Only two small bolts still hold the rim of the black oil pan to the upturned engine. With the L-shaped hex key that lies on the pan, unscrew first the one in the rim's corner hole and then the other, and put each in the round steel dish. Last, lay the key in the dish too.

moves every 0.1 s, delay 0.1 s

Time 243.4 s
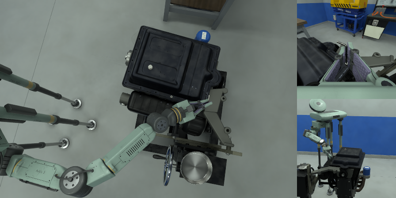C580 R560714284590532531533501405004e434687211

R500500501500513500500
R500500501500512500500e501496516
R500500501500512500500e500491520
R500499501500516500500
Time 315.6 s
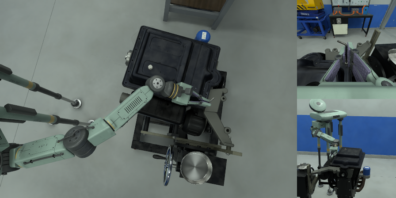C580 R560715286592531474473500404004e434688245

hold
R500501500
hold
hold
R500500500500495500500
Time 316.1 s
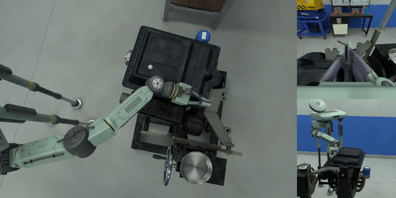C580 R560716286591531474473500404004e434688245

R500500499500489500500e502490470
R500500498500480501500e504491450
R501499498500474501500
R501499498500470500500
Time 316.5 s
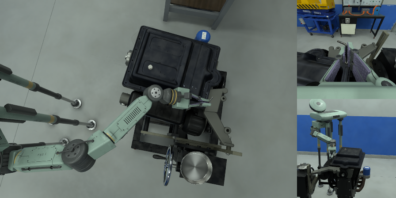C580 R560716285595532499498500400004e434684227

R500500498500469500500
R500500499500473500500e494491471
R500500500499480500500
R500501501499484500500e495486502
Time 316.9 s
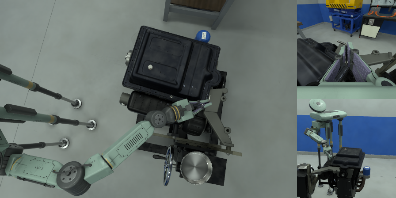C580 R560716284588531535537500407004e432681214

R500502501500485500500
R501501500500485500500e493476530
R501498500500486499500e498490520
R501498500499487500500e503506505
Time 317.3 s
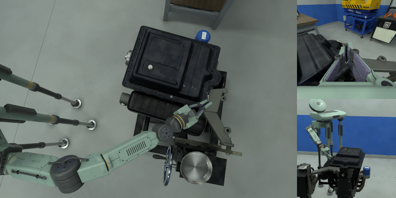C580 R561716284578531554557500418004e430674221

R501499499500486500500
R501499500500486500500
R501498500500488500500
R500495500500493499500
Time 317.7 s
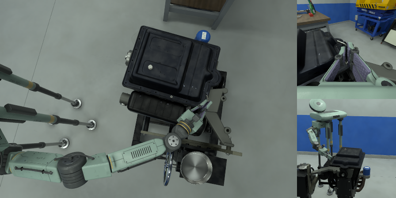C580 R561716284566532568572500430004e433681223

R500493500501502499500
R500492501501516499500
R500497501500527500500
R498500502499534501500e491481493
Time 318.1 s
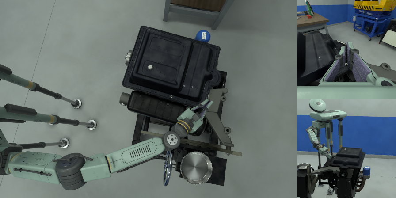C580 R561713284578530555558500418004e430674220

R498501501499536501500e498494504
R498501503499537500500
R500499503500539499500e506513541
R500499505500542500500e511535557
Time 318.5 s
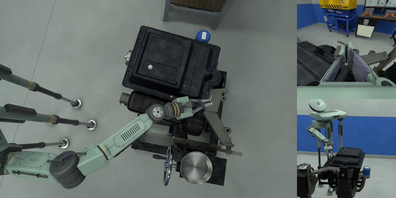C580 R561713285595531508508500400004e431675228

R499501502500535500500e509540554
R498505500500522501500
R499502498499510499500
hold
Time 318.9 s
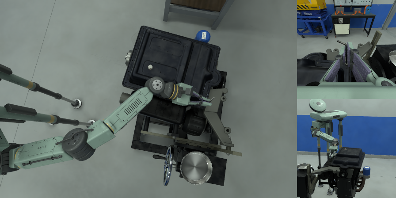C580 R560713286592531475474500404004e434687245

R500500500500501500500
hold
hold
R500501501
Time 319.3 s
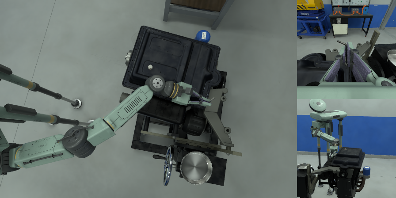C580 R560713286591531474473500404004e434687246

R500503501
R500504500
R500504500500500501500
R500503500
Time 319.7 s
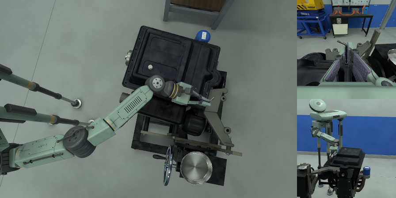C580 R560715286591532474473500404004e434688246

R500503501
R500503500500496500500
R500502500500491500500
R500501498501484501500e503491457
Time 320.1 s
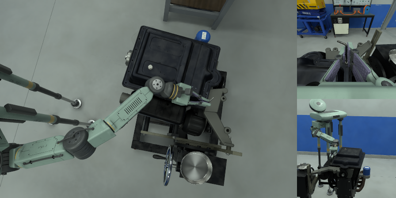C580 R560716286593531479478500402004e434686241

R501499498501476501500
R501499498500470500500
R500500498500468500500
R500500499500473500500
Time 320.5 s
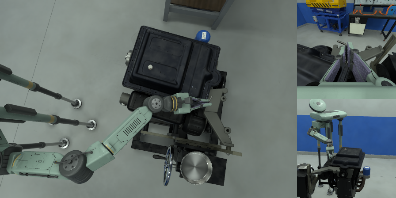C580 R560716285593532518518501402004e433682218

R500500500500482500500e499504479
R500500500499488499500
R500500500500490500500e500503492
R500501500500489501500
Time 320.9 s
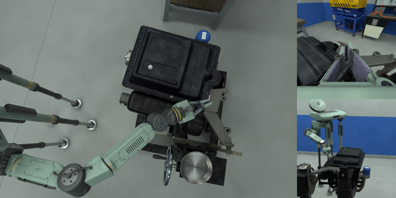C580 R560716284587532537540500408004e433684212

R500500500500489500500e499496499
R501500499500492500500
R501500499500492500500e503516491
R500500502500492500500
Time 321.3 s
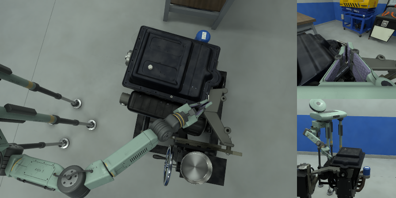C580 R561716284581533549552500415004e433686210

R500499502500492499500
R500499500501491499500
R501498500501491499500
R501498499501491499500
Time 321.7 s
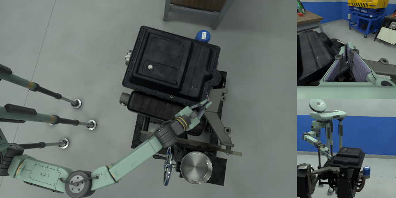C580 R561716284574533559562500421004e435699206

R501498500501490499500
R501499499501488499500
R501499500500491500500
R500496500
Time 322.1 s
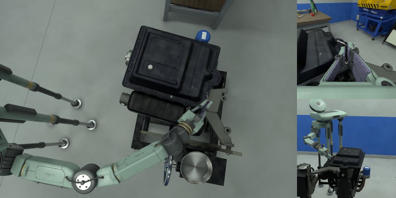C580 R561715283565532569573501432004e437707211

R500495501499505499500
R500496501500512499500
R499498502500514500500
R499500502500515501500
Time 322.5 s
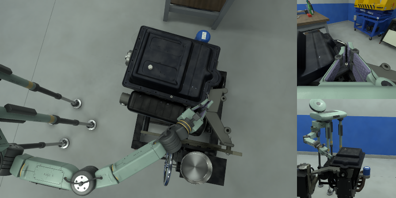C580 R561713284573531560563500423004e435700207

R499501501499514501500
R499501501500512500500e491447520
R499500499500510501500e490455524
R499501498500509502500e494474517
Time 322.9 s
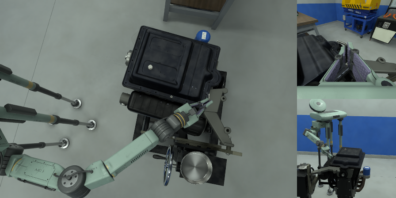C580 R560713285583532546549500413004e432680213

R500500498500509501500e498492506
R501501500501509500500
R501499500501509500500
R501499500500510500500
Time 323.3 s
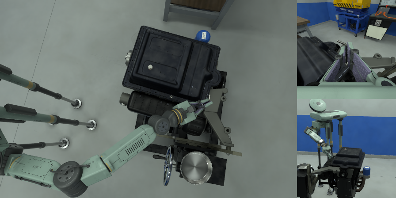C580 R560713284588532536538500407004e432679214

R500499500500509499500
R500500501500509499500
R500500500500509500500
R499500501500508500500
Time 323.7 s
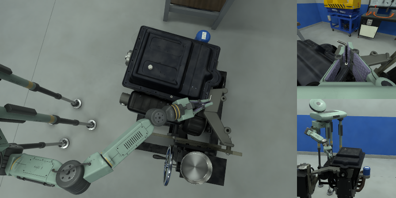C580 R561713285592532524525500403004e433681216

R499500501500508500500
R500501501500509500500
R501500501500513500500
R501500502500526500500e503507547
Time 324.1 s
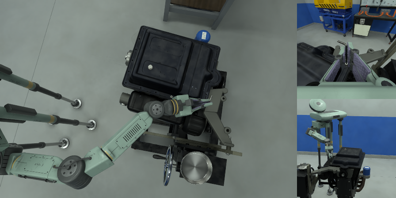C580 R560713285594532510511500401004e433682222

R500500503500534500500
R497500505500528500500
R498501500500515500500
R500500498500506500500
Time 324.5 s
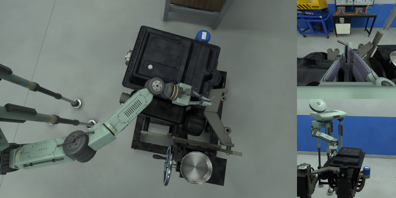C580 R560713286592532476474500403004e434688243

hold
R500500501
hold
hold
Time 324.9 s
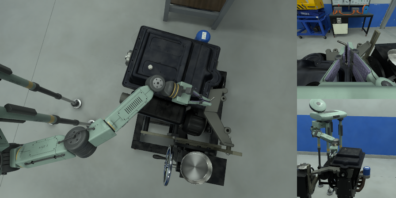C580 R560713286591532474473500404004e434689245

R500501500
R500503500
R500504499
R500504500
R500504500
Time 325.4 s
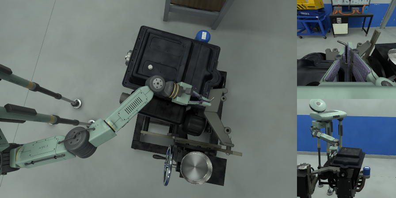C580 R560715286591532474473500404004e434689245

R500504500
R500503500
hold
hold
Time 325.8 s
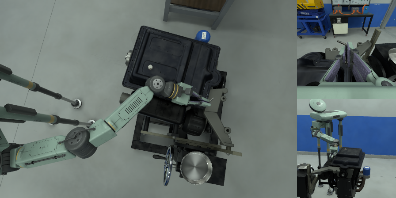C580 R560715286591532474473500404004e434689244

R500500500500495501500
R500500499500489501500
R501499498500481500500
R501499498500474500500
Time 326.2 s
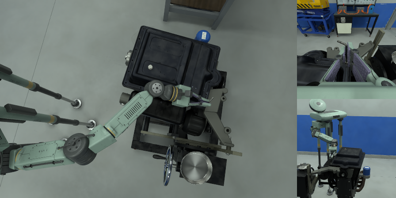C580 R560715285594532489488500401004e435685234

R501500498500469500500
R500500499499469500500e497500451
R500500499499477499500
R500500500499485500500
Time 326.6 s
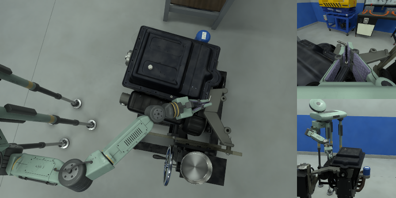C580 R560716284591532527529501404004e433684214

R500500501499489500500
R500500500500490500500
R500501500500490500500e498496498
R500500500500491500500e499496500
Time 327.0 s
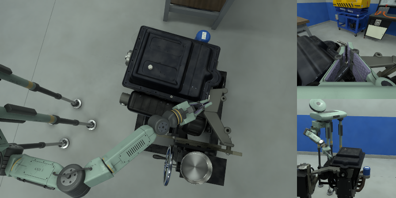C580 R560716284585532542544500410004e432682212

R501500500499492500500
R501500500500492500500e504518491
R501499501500491500500e506529488
R500499501500491500500
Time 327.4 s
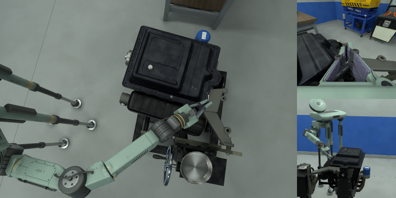C580 R561716284579533551554500416004e433689209

R501498500501491499500
R501498500501491499500
R501498499501490499500
R501500499501488499500
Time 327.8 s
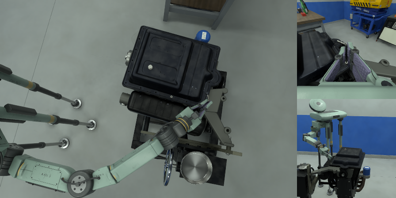C580 R561715284571533562565500424004e436702207

R501501499500488499500
R500498500500493499500
R500495500500500500500
R500495501499508500500
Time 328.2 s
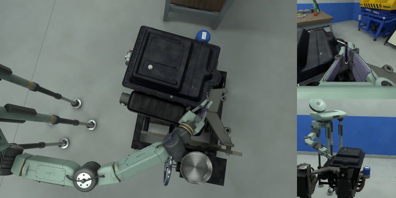C580 R561714284565532569572501431004e437706211

R500497501499513500500
R499498502500515500500
R499499502500516500500
R499502502500514500500
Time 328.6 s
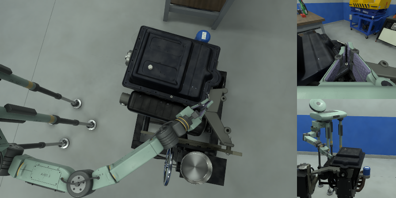C580 R561713285578532554557500418004e434692208

R499501501500510500500
R499501498500508502500e492468519
R499501497500508502500e497489507
R500501499500509501500
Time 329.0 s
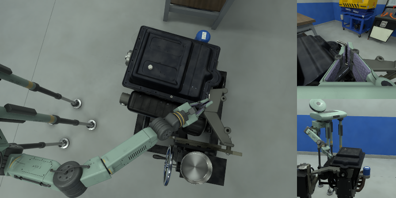C580 R560713284584533543546500411004e431678214

R502499499500509500500e503509497
R501498500501508499500
R500499499501508499500
R500500501500508500500
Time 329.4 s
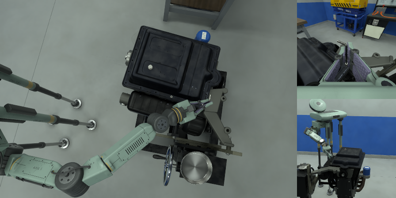C580 R560713284589532533535500406004e432681213

R500500501500508500500
R500500501500508500500
R500500500500508500500
R500500501500508500500
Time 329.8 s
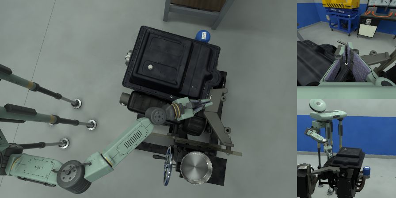C580 R560713284592532522523500403004e433682216

R499500501500508500500
R499500501500508500500
R501500500500516500500
R501500502500530500500
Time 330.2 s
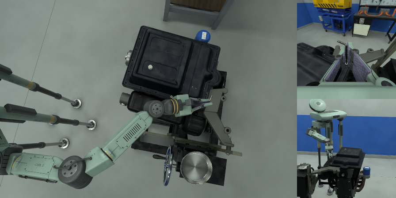C580 R561713285594532508508501400004e434683222

R499500504499534500500
R498501504499524500500
R499501500500512500500
hold
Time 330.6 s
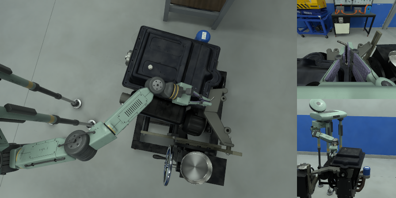C580 R560713285591533475473500404004e435689244

hold
hold
R500500500
R500501500
R500503500
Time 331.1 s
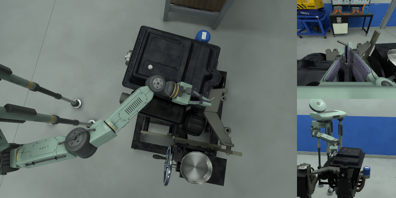C580 R560713286591533474473500404004e435690244

R500504500500500499500
R500504500
R500503500
R500503500
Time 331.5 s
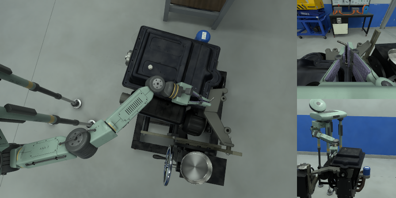C580 R560715286591532474473500404004e435690244

R500502500500497500500
R500502500500492501500
R501502499500485501500e500485466
R501502498500478500500
